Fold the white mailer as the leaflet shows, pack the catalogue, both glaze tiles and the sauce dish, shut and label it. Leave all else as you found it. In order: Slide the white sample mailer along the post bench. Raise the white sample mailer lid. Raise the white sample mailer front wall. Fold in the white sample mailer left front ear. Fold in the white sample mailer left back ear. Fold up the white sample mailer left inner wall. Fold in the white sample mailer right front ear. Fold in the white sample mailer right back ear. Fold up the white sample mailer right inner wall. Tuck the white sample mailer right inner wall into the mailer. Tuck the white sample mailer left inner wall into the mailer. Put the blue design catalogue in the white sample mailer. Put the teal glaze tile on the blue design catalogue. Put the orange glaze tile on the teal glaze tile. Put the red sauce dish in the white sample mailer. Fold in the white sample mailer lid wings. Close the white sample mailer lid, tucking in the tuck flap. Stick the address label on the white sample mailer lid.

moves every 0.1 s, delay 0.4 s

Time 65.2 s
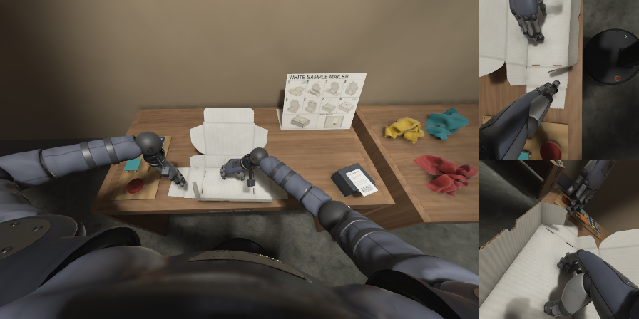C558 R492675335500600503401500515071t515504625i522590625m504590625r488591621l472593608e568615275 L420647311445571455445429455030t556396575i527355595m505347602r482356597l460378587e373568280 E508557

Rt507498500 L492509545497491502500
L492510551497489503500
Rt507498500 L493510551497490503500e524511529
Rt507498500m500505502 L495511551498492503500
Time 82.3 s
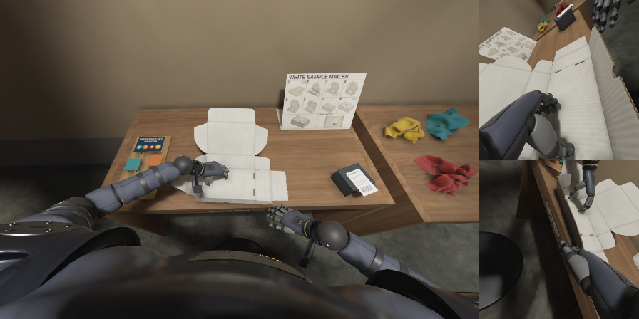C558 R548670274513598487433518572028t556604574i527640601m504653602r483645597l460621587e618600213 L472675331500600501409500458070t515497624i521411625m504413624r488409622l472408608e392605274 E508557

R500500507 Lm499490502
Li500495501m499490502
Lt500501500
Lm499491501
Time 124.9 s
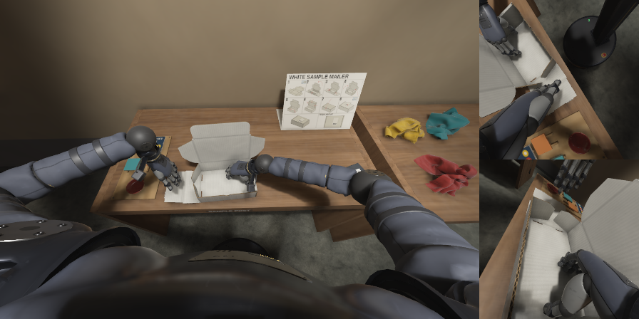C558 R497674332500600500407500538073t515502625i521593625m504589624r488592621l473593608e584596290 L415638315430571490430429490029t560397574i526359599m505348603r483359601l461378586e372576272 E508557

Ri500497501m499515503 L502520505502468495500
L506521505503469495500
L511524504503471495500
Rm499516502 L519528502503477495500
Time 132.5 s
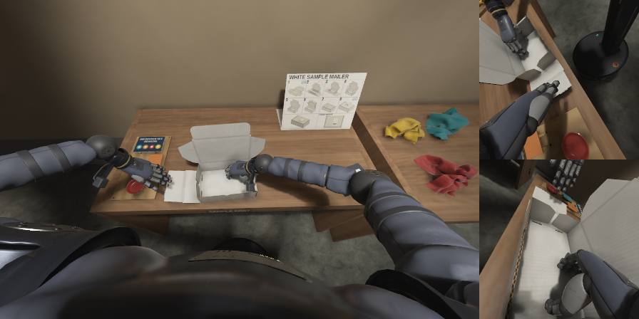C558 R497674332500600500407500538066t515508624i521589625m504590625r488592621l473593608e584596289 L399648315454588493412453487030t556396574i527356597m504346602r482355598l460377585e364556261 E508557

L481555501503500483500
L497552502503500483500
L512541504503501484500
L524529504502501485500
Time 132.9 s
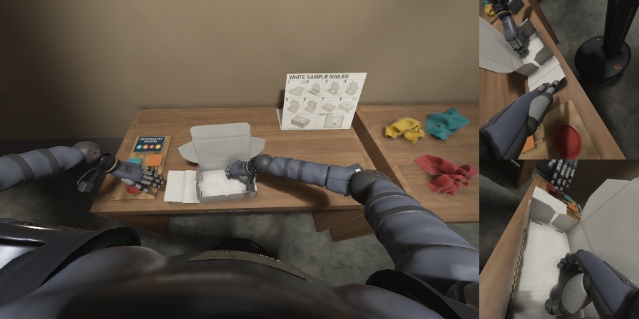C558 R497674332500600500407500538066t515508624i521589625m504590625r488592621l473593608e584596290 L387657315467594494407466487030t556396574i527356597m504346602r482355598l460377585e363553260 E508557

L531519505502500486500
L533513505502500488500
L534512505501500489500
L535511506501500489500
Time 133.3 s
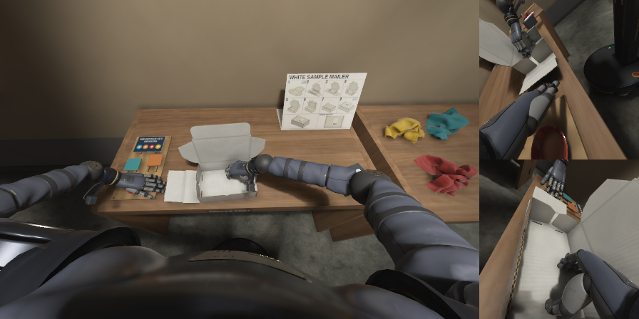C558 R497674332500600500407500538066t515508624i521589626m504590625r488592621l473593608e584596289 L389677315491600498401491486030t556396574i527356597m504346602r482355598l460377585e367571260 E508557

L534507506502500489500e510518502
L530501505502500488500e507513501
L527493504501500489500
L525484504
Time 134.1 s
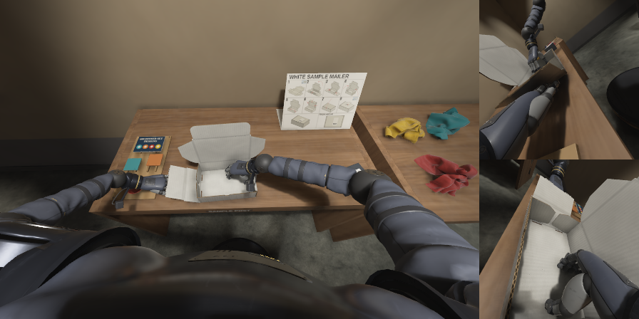C558 R497674332500600500407500538066t515508624i521589625m504590625r488592621l473593608e584596290 L417681318525597503404525486029t556396574i527356597m504347602r482355598l460377585e375589260 E508557

hold
Lm500497496
hold
Lm500497496
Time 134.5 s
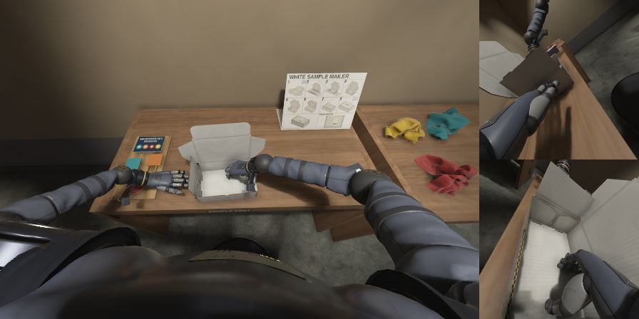C558 R497674332500600500407500538066t515508624i521589625m504590625r488592621l473593608e584596290 L425675319525597503404525486028t556396574i527356597m504348604r482355598l460377585e373586259 E508557

L491500501m500497496
L472498499500500499500
L457494498
L453491497m500499499
L453487497e491479499
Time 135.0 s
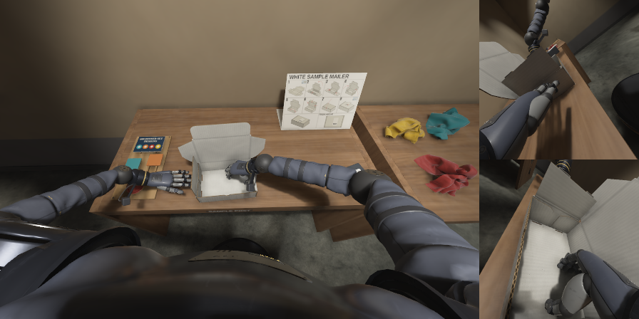C558 R497674332500600500407500538066t515508624i521589625m504590625r488592621l473593608e584596290 L425674319525597503404526486029t556396574i527356597m504347602r482355598l460377585e373586259 E508557

L454483496499499502500m500501501e490475499
L458476496499498504500m500501502e488467497
L464466496498498507500
L475466498498498508500
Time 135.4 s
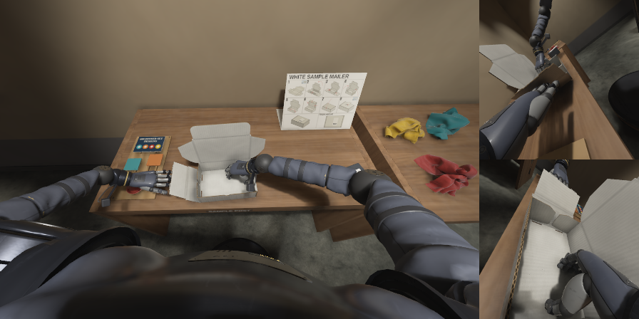C558 R497674332500600500407500538066t515508624i521589625m504590625r488592621l473593608e584596290 L408671317526596504405527487030t556396574i527356597m504345600r482355598l460377585e370582257 E508557

L489481500
hold
L501501502
hold
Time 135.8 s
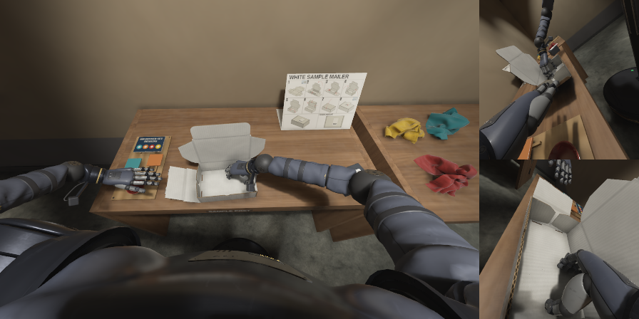C558 R497674332500600500407500538066t515508624i521589626m504590625r488592621l473593608e584596290 L390659315519598503403519484030t556396574i527356597m504346601r482355598l460377585e365567257 E508557

Lt502501501i500501502
Lt517517510i498509510m500506506r500502502l500500501
Lt522545528i497517516m500516513r502508508l502502504
Lt503573543i495531523m500530519r503521517l504505507
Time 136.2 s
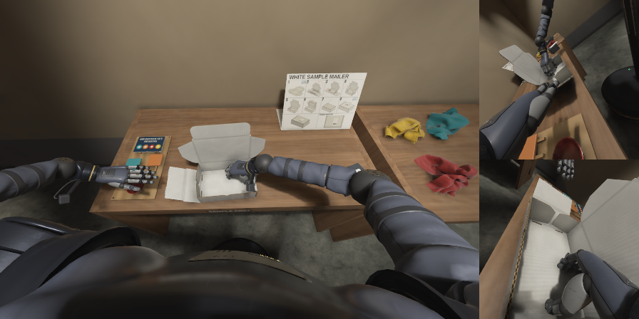C558 R497674332500600500407500538066t515508624i521589626m504590625r488592621l473593608e584596290 L389656314517599503403517483030t556396574i527356597m504346602r482355598l460377585e364559257 E508557

Lt461588540i496523515m500539516r504524517l508511512
Lt441574522i498514508r503520512l509513512
Lt453543505i499510504m500516503r502516507l506509508
Lt476520497i500507503r501513505l503504503
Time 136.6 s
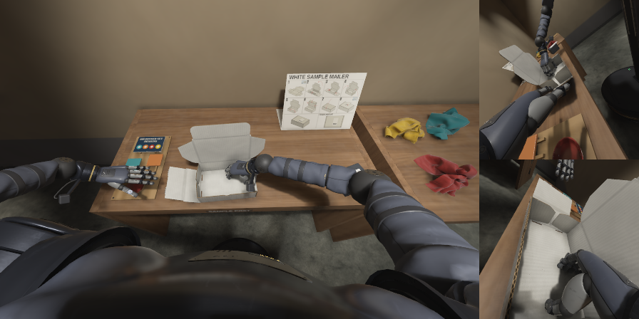C558 R497674332500600500407500538066t515508624i521589625m504590625r488592621l473593608e584596290 L389656315517599503403517483045t576424592i524369610m504358612r483360603l461378587e364559257 E508557

Lt491507498l502505503
Lt497503499
L501502502t499492501i500513501m500508500r500508500l501506503
L503503503500500501500t500488501i500516501m500513500r500512500l500510505
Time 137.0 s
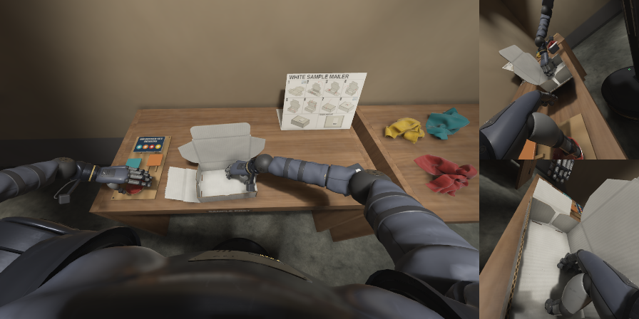C558 R497674332500600500407500538066t515508624i521589626m504590625r488592621l473593608e584596290 L389656315517599503403517483096t520507625i521392623m504393625r487387620l470391599e364559257 E508557

L505503504t500486500i500514500m500513500r500511500l500511505
L506504504499501502500t500488500i500513500m500513500r500511500l500512503
L506504504t500488500i500513500m500512500r500511500l500512501
L506504504t500487500i500513500m500512500r500511500l500511500
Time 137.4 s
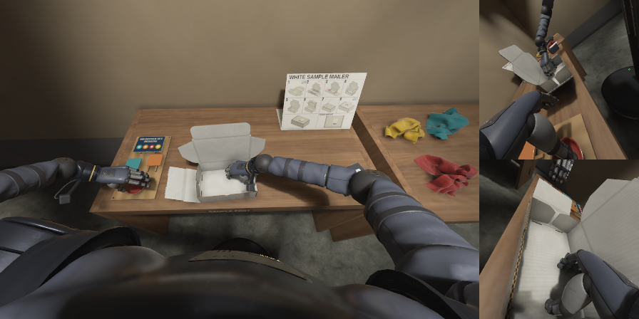C558 R497674332500600500407500538066t515508624i521589626m504590625r488592621l473593608e584596290 L389656315517599503403517483091t515507624i521403625m504398625r487398622l473402605e364559257 E508557

L506504504500500501500t500488500i500512500m500512500r500511500l500510499
L505504503500501502500t500490500i500510500m500512500r500512500l500510500
L505504503t500491500i500504500m500511500r500512500l500505500
L506504504499500502500t500493500i500503500m500504500r500506500l500503500
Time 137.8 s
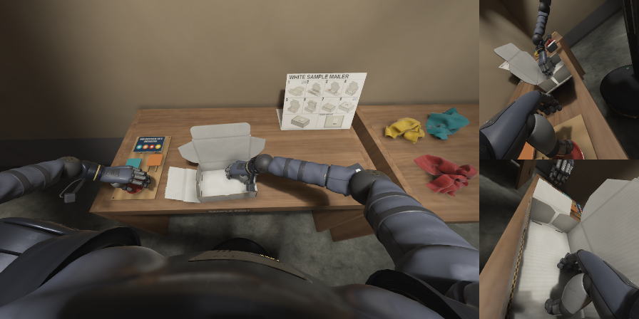C558 R497674332500600500407500538066t515508624i521589626m504590625r488592621l473593608e584596290 L391657315515599502402515484058t515491624i521420625m504415625r487413622l472418610e364561257 E508557

L506504504t500497500m500504500r500506500
L505504504500500502500t500501500i500500501m499500500
L505504503t500495499i500503500m500502500
L506504504499501501500t500498500i500501500m500501500
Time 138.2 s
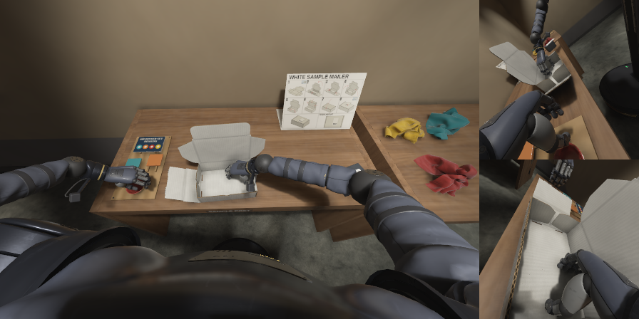C558 R497674332500600500407500538066t515508624i521589625m504590625r488592621l473593608e584596290 L393659316513599502402513484033t515478624i521431625m504430625r487428622l472428609e364562257 E508557

L506504504499501501500t500495499i500503499
L505504504500501502500t500501500i500499500
L505504503
L506504503499500501500
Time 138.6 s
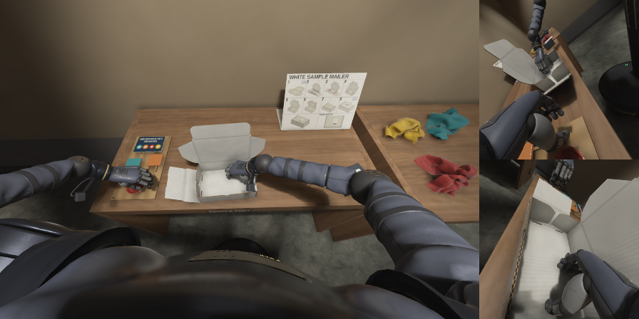C558 R497674332500600500407500538066t515508624i521589625m504590625r488592621l473593608e584596290 L396660317510599502402510484027t515474624i521433626m504431625r487432622l472429609e364563257 E508557

L506504504499500502500
L506504504
L505504504
L505504503499501501500
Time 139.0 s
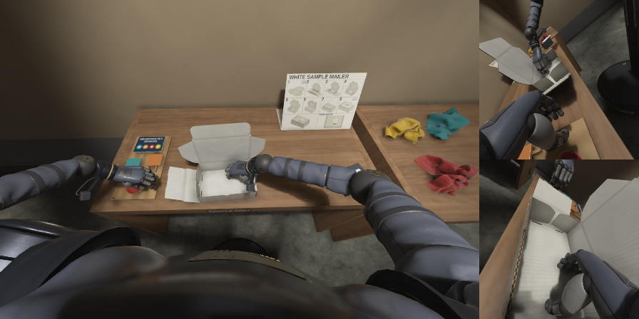C558 R497674332500600500407500538066t515508624i521589625m504590625r488592621l473593608e584596290 L398662317508600501401508486026t515474624i521433625m504432625r487432622l472429609e365565258 E508557

L504503503499501502500
L503502503
hold
hold
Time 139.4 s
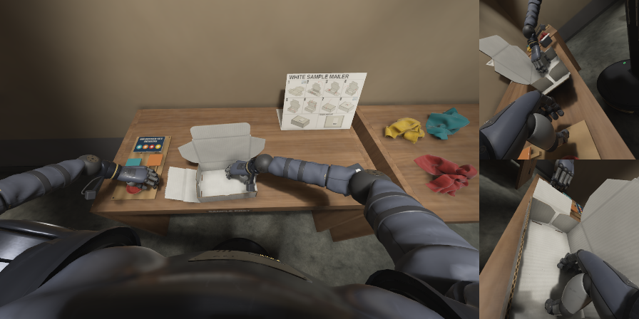C558 R497674332500600500407500538066t515508624i521589625m504590625r488592621l473593608e584596290 L400663318507600501401507486027t515474624i521432625m504432625r487432622l472429609e365567258 E508557

hold
hold
hold
L501501502
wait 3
L507511503501500497500
L513520503501500493500
L518521503501500491500
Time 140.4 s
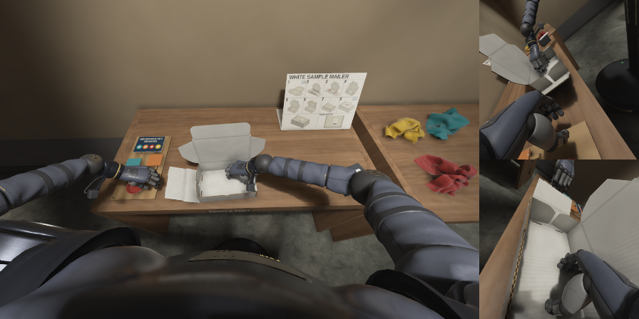C558 R497674332500600500407500538066t515508624i521589625m504590625r488592621l473593608e584596290 L401664318505600500401505487027t515474624i521432625m504432625r487432622l472429609e366568258 E508557

L520515505502500490500
L524507505502500488500
L527500504501500486500
L529495504501500486500e507515500
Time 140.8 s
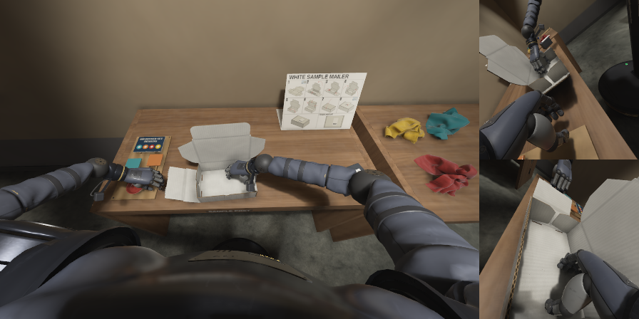C558 R497674332500600500407500538066t515508624i521589625m504590625r488592621l473593608e584596290 L405669319512599501402512487027t515474624i521432625m504432625r487432622l472429609e367574258 E508557

L531492505502500486500e507513500
L532488505502500487500e506511499
L532487505501500489500e504508498
L531485505
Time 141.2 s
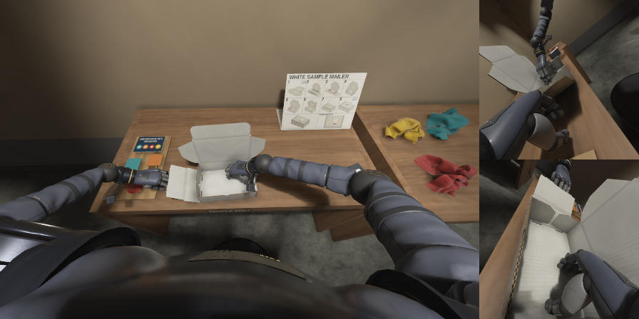C558 R497674332500600500407500538066t515508624i521589626m504590625r488592621l473593608e584596290 L416670320530595504406530487027t515474624i521432625m504432625r487432622l472429609e371584257 E508557

L530484505500500498500
L528484505m500500501
L527485504
L525486504
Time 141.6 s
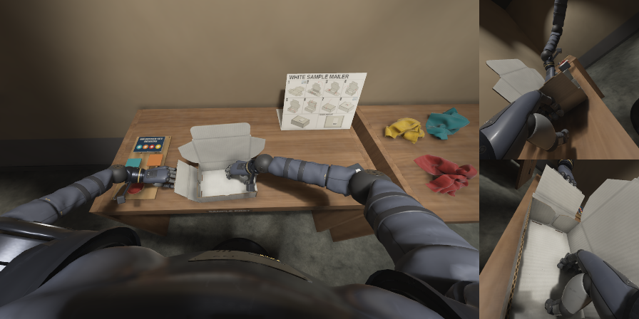C558 R497674332500600500407500538066t515508624i521589626m504590625r488592621l473593608e584596290 L430664321546589506412546488027t515474624i521432625m504432625r487432622l472429609e374588257 E508557

L523489504
L522493505m499498500
L521497504
L519504504499500502500m499495500
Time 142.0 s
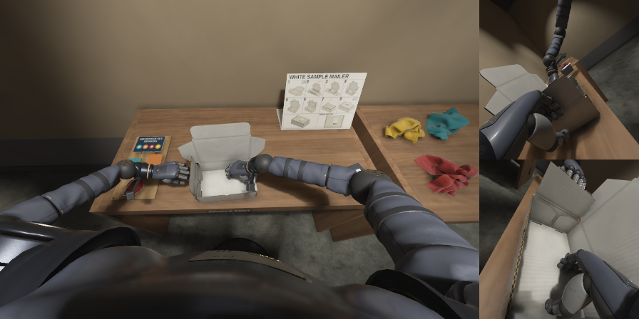C558 R497674332500600500407500538066t515508624i521589626m504590625r488592621l473593608e584596290 L442657322546588506412547488026t515474624i521432625m504433626r487432622l472429609e373587258 E508557

L517509503499500504500i500494501m500494501e504503509
L514514503499500508500i500491502m500493502
L510518502498500513500i500490502
L506519502497500516500i500491502m500500501
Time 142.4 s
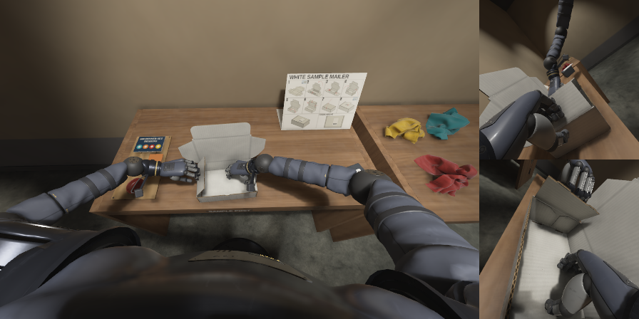C558 R497674332500600500407500538066t515508624i521588625m504590625r488592621l473593608e585596290 L451654324546588507412547488022t515474624i521438624m504436624r487432622l472429609e374588259 E508557

L504519503497500518500i500497501m500502500
L503520503497501519500t500497500i500502500r500504500l500505500
L502522503497501519500t500493499i500506499m501503499
L500524502498501516500i500506499r500502499
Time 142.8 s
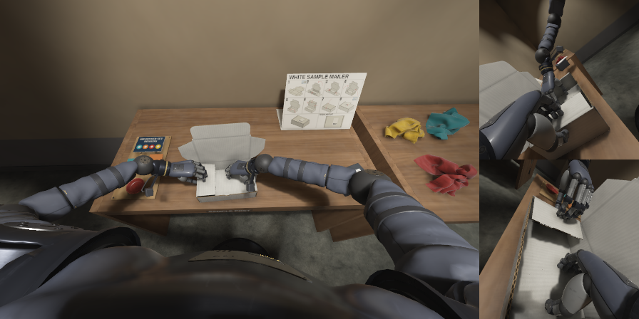C558 R497674332500600500407500538066t515508624i521589625m504590625r488592621l473593608e584596290 L455660324533594505407534488030t515475624i521430625m504429625r487432622l472429609e375588264 E508557

L499523502499500512500t501493499m500502499r500502499
L499516501499500506500t501493498i500503499r500502499l500501500
L499508502499500502500t501495499r500501500
Lt500497500i500501500r500500501
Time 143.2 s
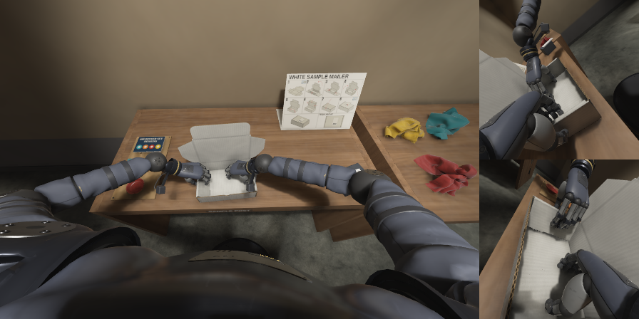C558 R497674332500600500407500538066t515508624i521589625m504590625r488592621l473593608e584596290 L455667324508600501401508488026t515473624i521432625m504431625r487434622l472434609e378588272 E508557

hold
Lt500494499i500503500r500502500
Lt501487496i500507498m500503500r501504499
L497505501t501486496
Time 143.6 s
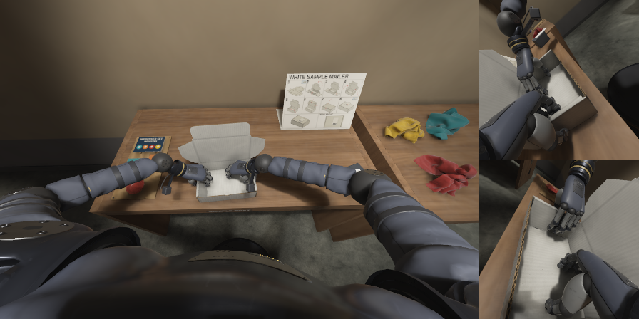C558 R497674332500600500407500538066t515508624i521589625m504590625r488592621l473593608e584596290 L455671325501600501401501488024t515472624i521433625m504432624r487434621l472435609e380590275 E508557

Lt501484495i500508498m500504499r500504499l500501500
L496505501t501484495i500509498
Lt501483495m501505499
L496505501t501482495i499510498r501505499
L496504501
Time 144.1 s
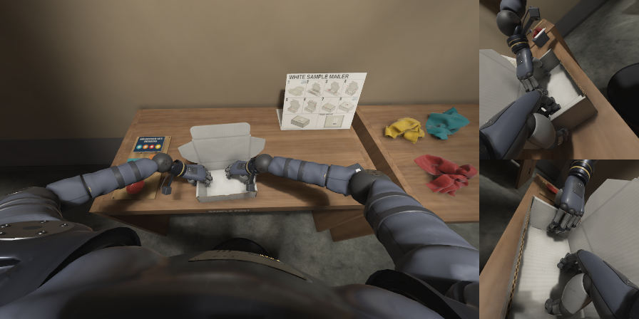C558 R497674332500600500407500538066t515508624i521589625m504590625r488592621l473593608e584596290 L455671324501600501401501488023t515471624i521433625m504432625r488433622l472435609e380590275 E508557

L495505501t502481494i499511497m500505499
L495505501t502480493i500512497m500506498
hold
L494505501t502479492i499513496m500507498r500506498
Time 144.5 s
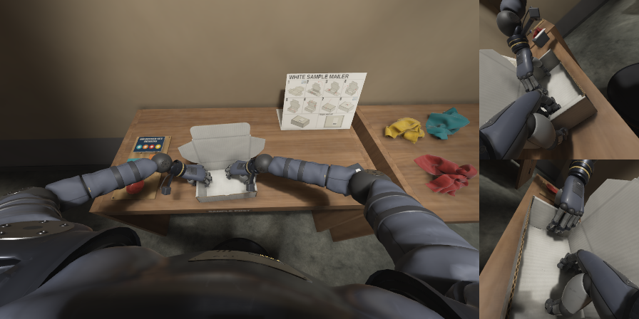C558 R497674332500600500407500538066t515508624i521589625m504590625r488592621l473593608e584596290 L455672324501600501401501488022t515470624i521433625m504433625r487434622l472436609e380590274 E508557

Lt502478492i499514496
Lt502477492i499515496
Lt502476491m500508498
hold
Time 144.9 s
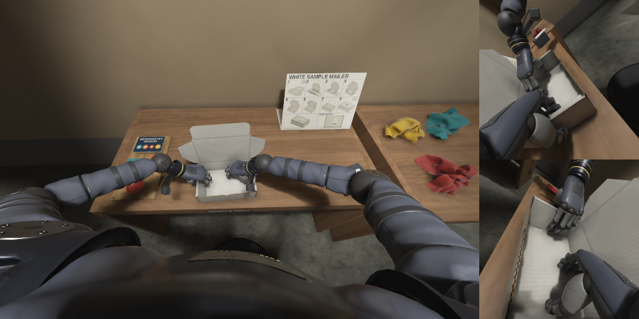C558 R497674332500600500407500538066t515508624i521589625m504590625r488592621l473593608e584596290 L454671324501600501401501488021t515469624i521433625m504433625r488433622l472436609e379589274 E508557

Lt503475490i500517495m500509497r501507498
Lt503474489
Lt503473488i499518494
hold
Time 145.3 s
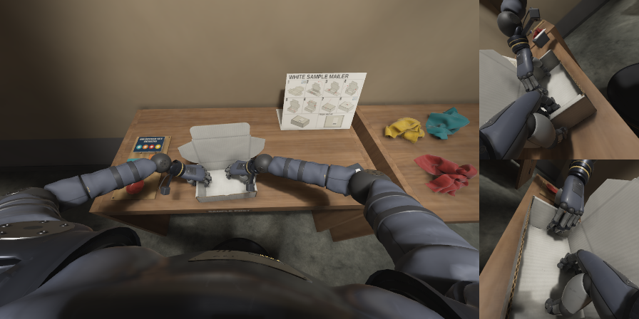C558 R497674332500600500407500538066t515508624i521589625m504590625r488592621l473593608e584596290 L454671324501600501401501488020t515468624i521433625m504432625r487433622l472436609e379589274 E508557

L494504501t503472488i499518494m501510497
hold
Lt503473488i500518494m501510497r500506498l500502500
hold
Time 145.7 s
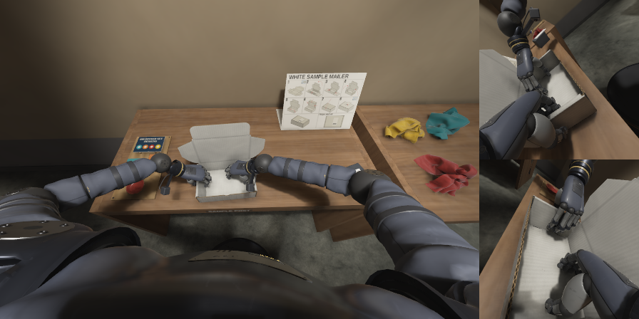C558 R497674332500600500407500538066t515508624i521589625m504590625r488592621l473593608e584596290 L454671324501600501401501488019t515468623i521433625m504433625r488433622l472436609e379589274 E508557

hold
Lt503476489i499514496m500507498r500504499l501502500
Li499513496r500501500l501502500
Lt503477489i499514495l500502500
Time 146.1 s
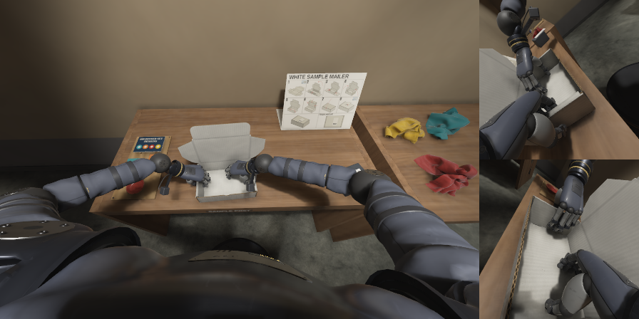C558 R497674332500600500407500538066t515508624i521589626m504590625r488592621l473593608e584596290 L453672324501600501401501488011t515463622i521438624m505437624r488437621l472436609e379589274 E508557

L501502502t503475489i499515495m500507498r500501500l500503500
L501507502
L501512502
L501513501
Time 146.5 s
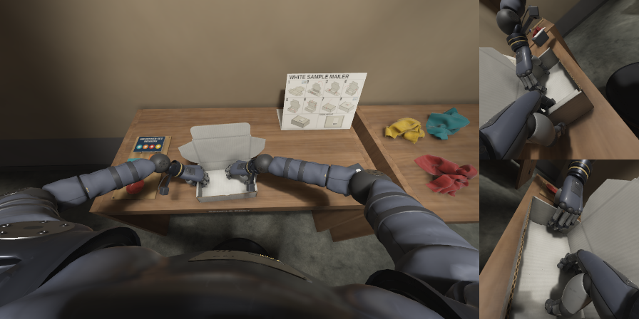C558 R497674332500600500407500538066t515508624i521589626m504590625r488592621l473593608e584596290 L453672324500600500401500488004t515460621i521441624m505440623r488440620l473439609e379589274 E508557

Lt504473487i500515494l501502499
hold
hold
hold
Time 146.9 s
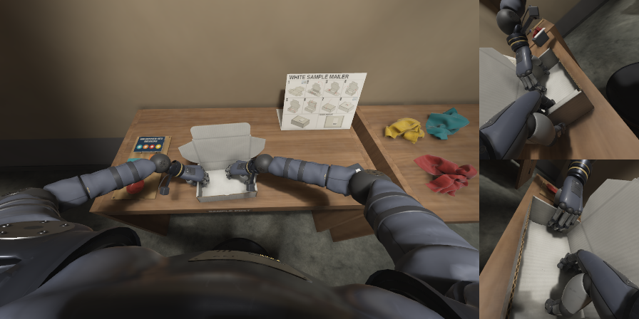C558 R497674333500600500408500538066t515508624i521589625m504590625r488592621l473593608e584596290 L453673325501600501401501488003t515460622i520442624m504441623r488440620l472441609e380590274 E508557

L501510502t502485494i500508497m500503499l500501500
L501508502t500499500i500501500m500501500l500501500
L501507502t500501500i500499500m500499500r500499500l500499500
L501505501t500502500i500497500m500497500r500497500l500497500
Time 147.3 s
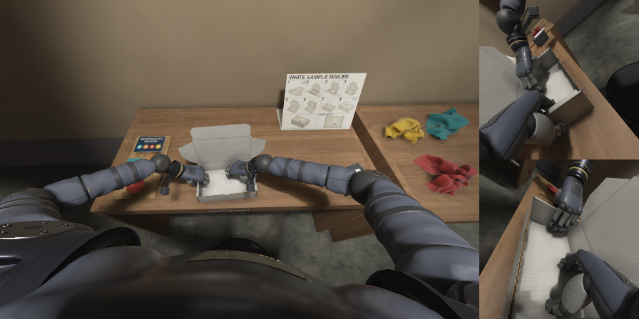C557 R497674333500600501408500538066t515508624i520589625m504590625r488592621l473593608e584596290 L453673325501600501401501488003t515460622i520443624m504441623r488440620l473441609e380590274 E508557

L501500502t500502499i500496500m500496500r500495500l500495500
L500496502t500508500i500492500m500492500r500492501l500489500
L500488502t501518501i500485501m500485501r500488501l500486501
L499480502t501517502m500488502r500489501l500488500
L499474502500501500500t500511501i501492500m500492501l500492500
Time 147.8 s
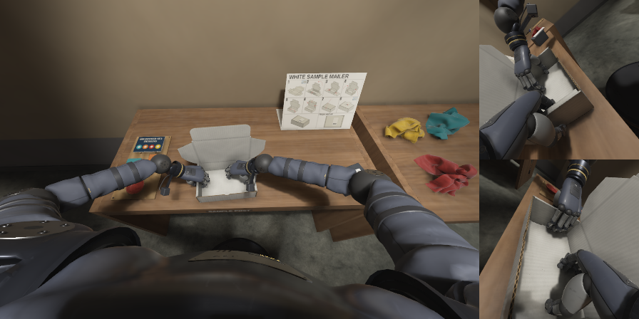C558 R497674332500600500407500538066t515508624i521589625m504590625r488592621l473593608e584596289 L453673324500600500401500488008t514464623i520441624m504440623r488439620l473440609e380590274 E508557

L498470502i501497500
L498469502499501500500m500499500r500498500l500498500
L499472501
L500483502
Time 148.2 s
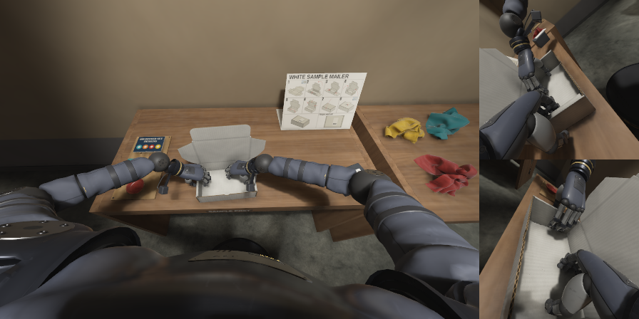C558 R497674332500600500407500538066t515508624i521589625m504590625r488592621l473593608e584596290 L453668324500600500401500488037t515479624i520427625m504426625r488427621l472425610e378587273 E508557

L498495502
L488501504500502500500
L480503506500504500500
L485503505
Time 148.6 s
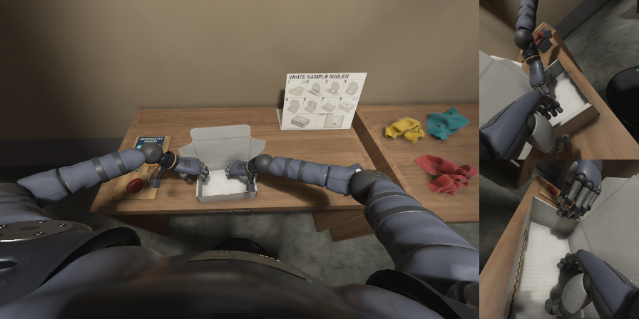C558 R497674332500600500407500538066t515508624i521589625m504590625r488592621l473593608e584596290 L452655324500600500401500490044t515483624i521424625m504424625r488423621l473421609e374580273 E508557

L494503503
L500507502
L501513502e503503503
L500515502
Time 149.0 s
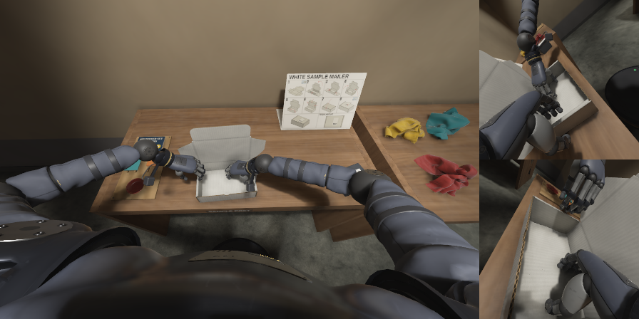C558 R497674332500600500407500538066t515508624i521589625m504590625r488592621l473593608e584596290 L448653324500600501400500492044t515483624i521424625m504424625r488423621l473421609e373578272 E508557

L498514502
L497519502i500498501m499498502
L497522502
L495521502m499496503
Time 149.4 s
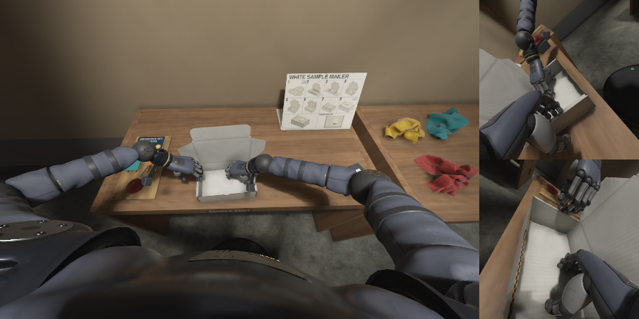C558 R497674332500600500407500538066t515508624i521589625m504590625r488592621l473593608e584596290 L446656325501600500400501493044t515483624i521424625m504425624r488423621l473421609e373579272 E508557

Li500495501
Lm499493504
L495521502i499494502
R506515498 L495517502i499493502m498492505
